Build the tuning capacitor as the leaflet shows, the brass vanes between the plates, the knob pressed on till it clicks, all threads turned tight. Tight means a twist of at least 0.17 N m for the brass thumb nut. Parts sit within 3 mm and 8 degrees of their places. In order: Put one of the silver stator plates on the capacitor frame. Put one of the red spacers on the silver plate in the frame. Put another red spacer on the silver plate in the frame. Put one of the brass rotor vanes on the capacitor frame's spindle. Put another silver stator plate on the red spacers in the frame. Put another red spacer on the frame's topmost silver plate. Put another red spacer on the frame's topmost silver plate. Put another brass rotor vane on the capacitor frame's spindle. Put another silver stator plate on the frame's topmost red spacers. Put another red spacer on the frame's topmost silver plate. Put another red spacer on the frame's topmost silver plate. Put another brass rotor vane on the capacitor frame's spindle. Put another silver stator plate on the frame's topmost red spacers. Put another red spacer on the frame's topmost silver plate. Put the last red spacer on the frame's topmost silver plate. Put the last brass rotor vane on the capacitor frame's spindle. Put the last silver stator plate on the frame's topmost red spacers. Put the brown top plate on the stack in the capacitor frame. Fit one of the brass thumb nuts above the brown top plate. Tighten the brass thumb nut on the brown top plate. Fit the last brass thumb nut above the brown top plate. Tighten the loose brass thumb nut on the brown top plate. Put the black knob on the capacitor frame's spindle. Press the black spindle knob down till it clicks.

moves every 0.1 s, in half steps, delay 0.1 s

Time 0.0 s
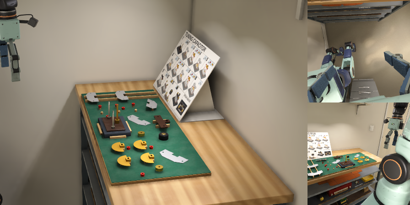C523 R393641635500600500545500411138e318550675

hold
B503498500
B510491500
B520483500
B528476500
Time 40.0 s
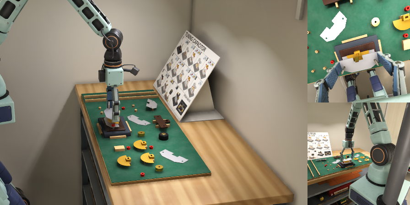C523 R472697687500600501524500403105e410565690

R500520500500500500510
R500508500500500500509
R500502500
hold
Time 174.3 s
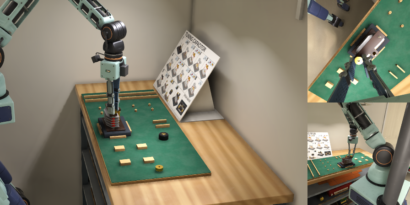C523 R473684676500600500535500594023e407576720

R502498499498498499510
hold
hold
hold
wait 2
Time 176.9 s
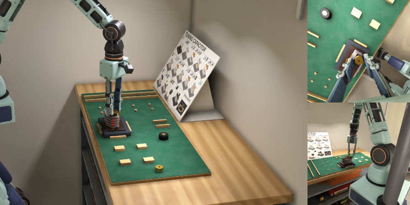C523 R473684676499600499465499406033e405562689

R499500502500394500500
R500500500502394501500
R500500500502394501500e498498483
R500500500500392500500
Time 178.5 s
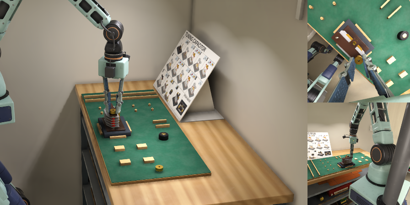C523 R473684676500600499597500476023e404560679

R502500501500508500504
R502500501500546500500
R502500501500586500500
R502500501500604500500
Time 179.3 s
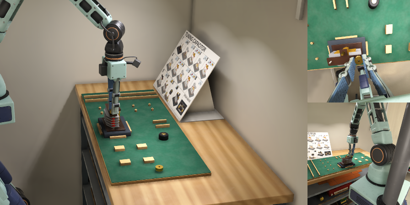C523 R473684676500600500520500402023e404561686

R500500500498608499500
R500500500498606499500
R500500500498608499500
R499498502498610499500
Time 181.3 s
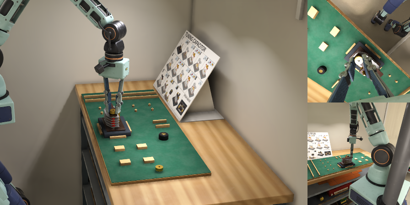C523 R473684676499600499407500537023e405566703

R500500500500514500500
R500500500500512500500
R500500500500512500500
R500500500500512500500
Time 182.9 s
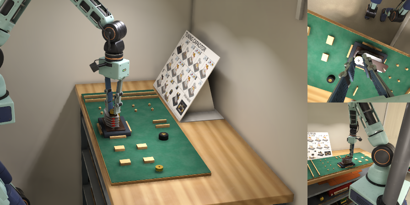C523 R473684676499600500422500562024e405567705

R501500498500514500500
R500500500500520500500
R500500500498526499500
R500500500498528499500
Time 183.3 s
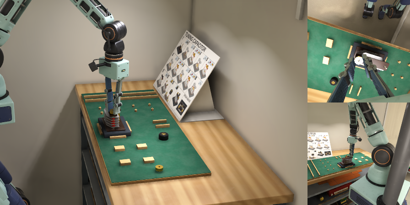C523 R473684676499600500430500572024e405567707

R500500500500530500500
R500500500500530500500
R500500500500528500500
R500500500500528500500
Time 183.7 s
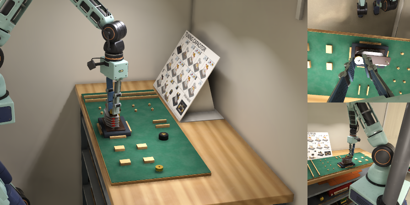C523 R473684676499600500447500585024e406569709

R500500500500528500500
R500500500500530500500
R501500498500530500500
R501500498500528500500
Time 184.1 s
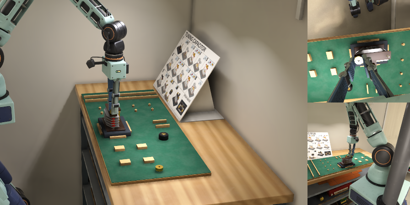C523 R473684676499600500467500594023e406570711

R500500500500524500500
R500500500498514499500
hold
R501500498500504500500
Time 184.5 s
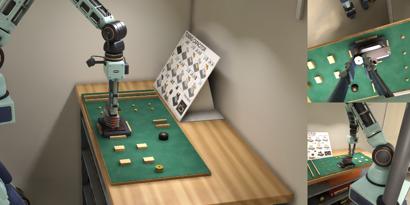C523 R473684676500600500477500597023e406570712

hold
hold
R500500500500502500510
hold
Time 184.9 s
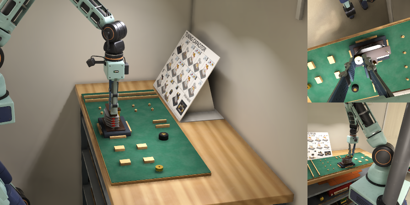C523 R473684676499600500478500598025e406571712

R500500500
hold
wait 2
R500482500
R501464496500494500503
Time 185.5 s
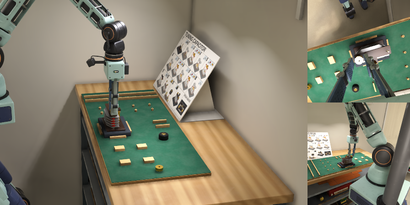C523 R473684676499600500479500598033e406570712

R511464482500468500500
R522476467500440500500
R532488451500426500500e527500462
R536496446500422500500
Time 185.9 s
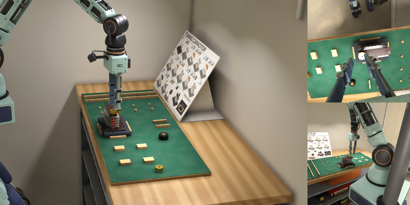C523 R476677671499600500450500587036e407568706

R536506446500424500500
R536512444500424500500
R535516441501424498500
R537520442501422498500
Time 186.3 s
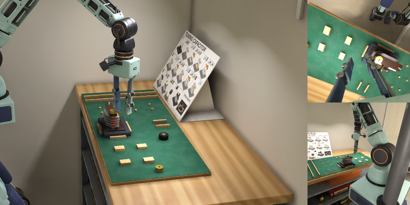C523 R484679659499600499411500545036e416571695

R536520444500424500500
R536520446500424500500
R534520445501424498500
R534520445501422498500
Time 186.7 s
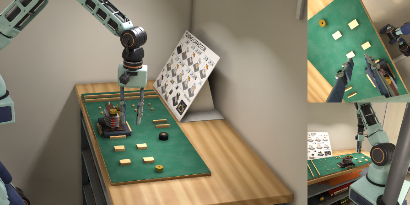C523 R492683646499600499401499490036e424576684

R536522446501422498500
R536522446501424498500
R534520445499424498500
R533520447499424498500
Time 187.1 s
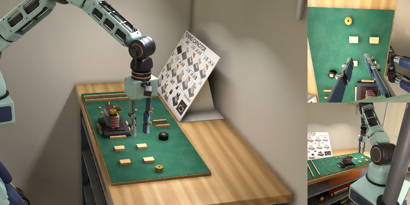C523 R499688634500600500422500437036e430582672

R535520447500424500500
R536520446500422500500
R536522444500422500500
R534520445501424498500
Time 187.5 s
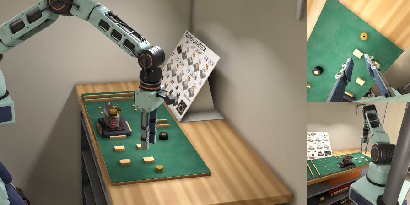C523 R508692621500600499476499403036e436592660

R533520447499424498500
R532518451499430498500
R521512468501456498500
R508506488500484500500
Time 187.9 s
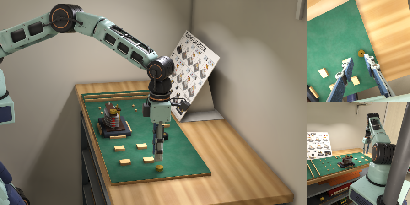C523 R514696611500600499521499402036e439602650

hold
R499500502
R500502500
R500518500
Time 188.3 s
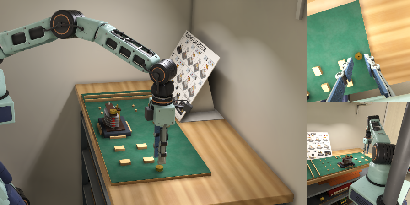C523 R514696611500600499525499403036e439602650

R499536502
R499542502
R500534500
R500520500
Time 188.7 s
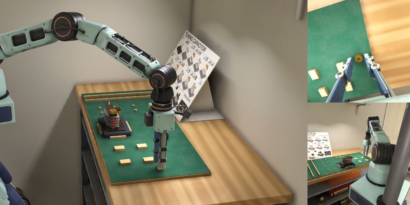C523 R514703611500600499525499403036e440606650

hold
R500500500
R500500500501500498484
hold
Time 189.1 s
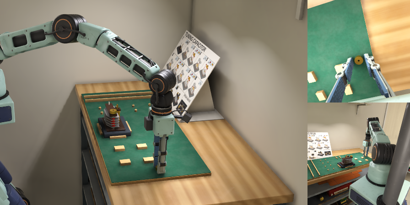C523 R514705611501600499525499403036e440606650

hold
hold
hold
hold
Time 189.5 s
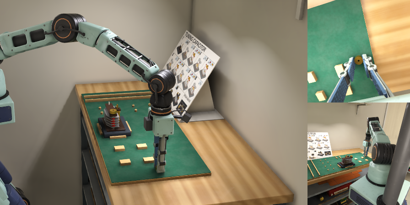C523 R514705611501600500524499403024e440606649

R500500500500500500494
hold
hold
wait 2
R500474500
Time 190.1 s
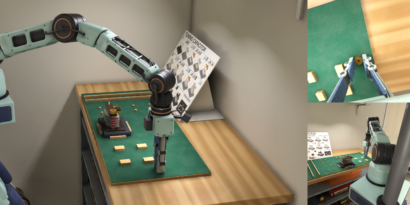C523 R514705611501600500524499403024e440606649

R496450505
R480444536500494500500e482442535
R462456570499488502500
R453460589498484501500
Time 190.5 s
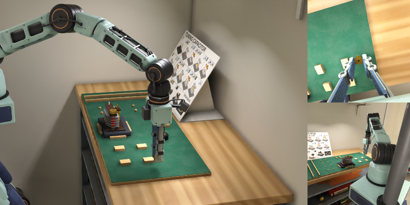C523 R510695619502600500528499404024e436594656

R451460588499484502500
R451462586501486502500
R453462589501486502500
R453462587499484502500
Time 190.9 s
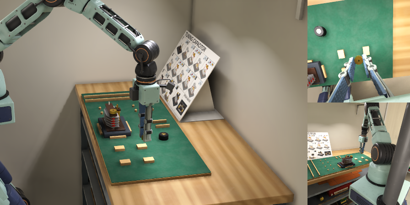C523 R500687638502600499539499408024e426577667

R453462587501484502500
R453462587501484502500
R453464587501486502500
R453468589499486502500
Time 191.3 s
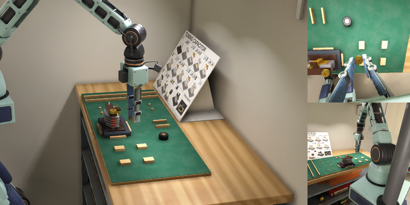C523 R490679656501600499550499413024e414567675

R452474593500484500500
R452484593502484501500
R450494592501484502500
R450498592501484502500
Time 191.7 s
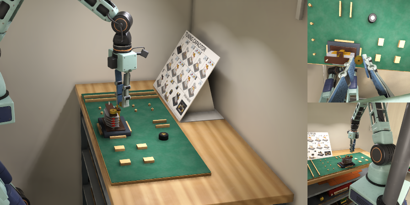C523 R479675676501600499560499420024e403560681

R450502592500486500500
R451518588500484500500
R458532578501484502500
R477524547501490502500
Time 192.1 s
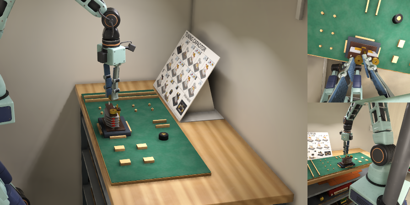C523 R469678695501600499569499427024e397557686

hold
R500500500
hold
hold
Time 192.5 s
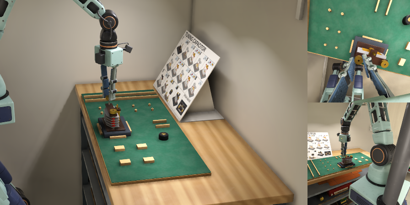C523 R468680697501600500570499428024e397558686

hold
R500502500
R500506500
R500510500
R500510500
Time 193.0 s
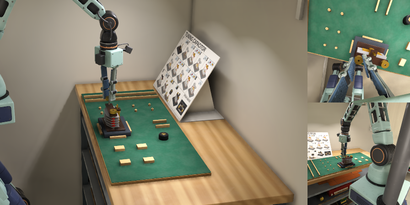C523 R468681697501600500570499428024e398558686

R500510500
R500510500
R500510500
R500510500
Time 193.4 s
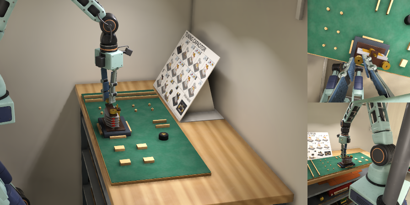C523 R468683697501600500570499428024e399559687

R500508500
R500500500
hold
hold
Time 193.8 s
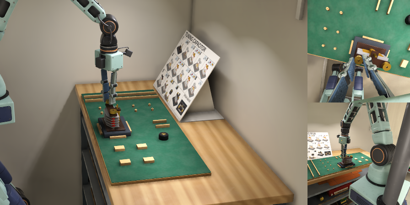C523 R468684697501600500570499428024e400559687

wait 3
R500500500500500500492
hold
R500500500500502500500
R500500500500530500500
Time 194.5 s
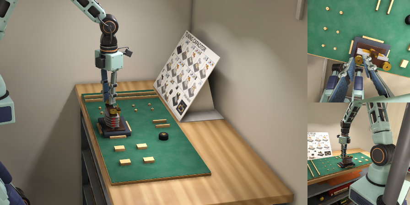C523 R468684697501600500569499428024e400559687

R500500500500572500500
R500500500500596500500
R500500500498602499500
R500500500500582500500
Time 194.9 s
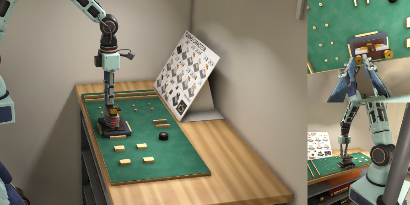C523 R468684697501600499513499401024e399559690

R501500498500554500500
R501500498498538499500
R501500498500534500500
R501500498500534500500
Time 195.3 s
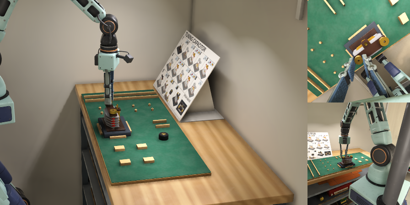C523 R468684697500600500479500402024e399559692

R501500498498534499500
R501500498498554499500
R501500498500582500500
R501500498500596500500
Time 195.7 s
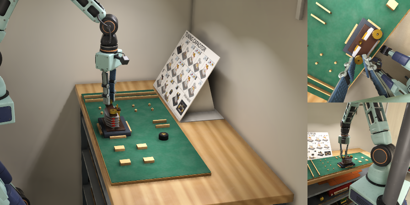C523 R468684697500600500441500420024e399560695

R501500498498602499500
R501500498498604499500
R499500498498602499500
R499500498498580499500
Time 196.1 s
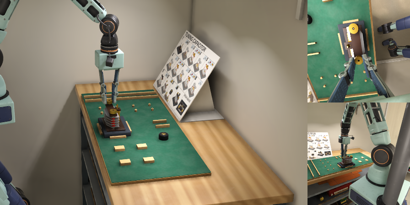C523 R468684697500600499401500483024e398561700

R499500498500556500500
R499500498500540500500
R499500498498534499500
R499500498498534501500
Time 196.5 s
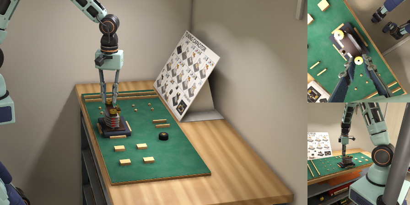C523 R468684697500600500402500518024e397561702

R499500498499534502500
R499500498500554500500
R499500498500580500500
R499500498498598499500
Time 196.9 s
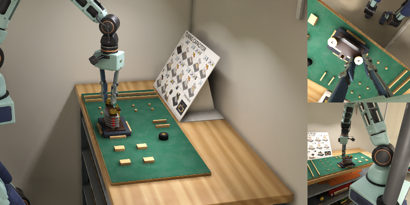C523 R468684697500600500418500557024e397562705

R499500498498602499500
R499498498500572500500
hold
R499498498498506501500
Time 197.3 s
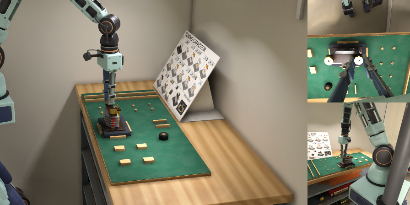C523 R468684697500600500456500590024e397564710

hold
hold
R500500500500500500500
hold
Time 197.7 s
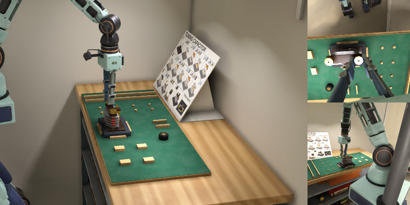C523 R468684697499600500457500590024e397564710

hold
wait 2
R500500500500500500510
R500500500500500500509
hold
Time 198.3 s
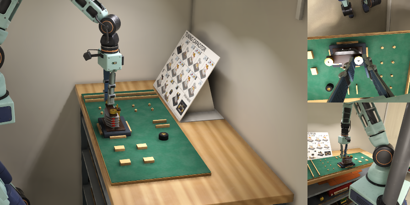C523 R468684697499600500457500590027e397564710

hold
R498500499500474500500
R498500499500434500500
R501498498500406500500
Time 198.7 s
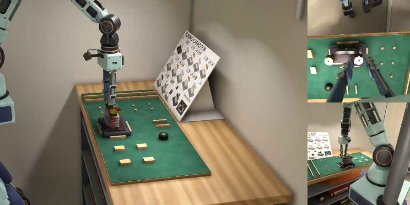C523 R468684697499600500444500583033e397563708

R501498498500396500500
R500500500500394500500
R500500500500396500500
R500500500499396502500
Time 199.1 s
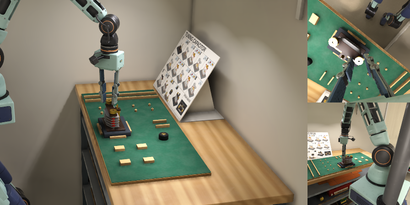C523 R468684697500600499401500512033e398561702

R500500500501396502500
R500500500502394501500
R500500500502394501500
R500500500500396500500
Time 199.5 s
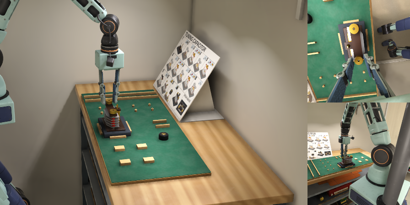C523 R468684697500600499416499446033e399560696

R500500500500394500500
R500500500500394500500
R500500500500396500500
R500500500500396500500
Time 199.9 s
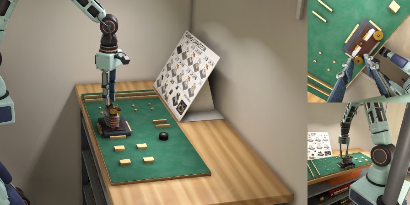C523 R468684697501600499479499402033e399559691

R500500500502394501500
R500500500499394502500
R500500500500396500500
R499500502500394500500
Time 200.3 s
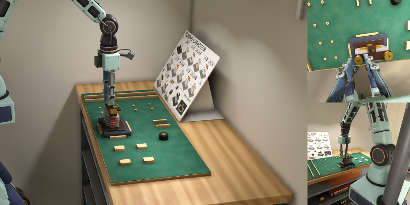C523 R468684697501600499554499416033e400559687

R500498500500394500500
R500500500500396500500
R500500500502396501500
R500500500499396502500
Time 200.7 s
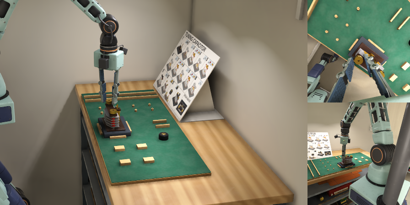C523 R468684697501600500599499488033e401559682

R500500500500394500500
R500500500500396500500
R500500500500396500500
R500500500500396500500
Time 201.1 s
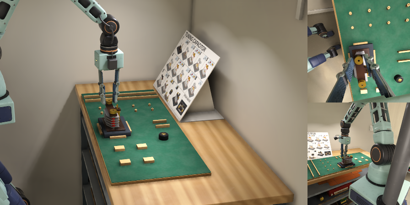C523 R468684697500600500584500554033e402559678

R500500500502396501500
R500500500502394501500
R500500500500394500500
R500500500500418500500
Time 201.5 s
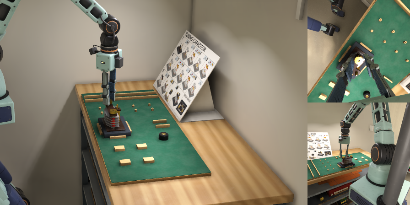C523 R468684697500600500521500598033e403560673

R500500500500460500500
R500500500
R500500500500500500500
R500500500500500500484
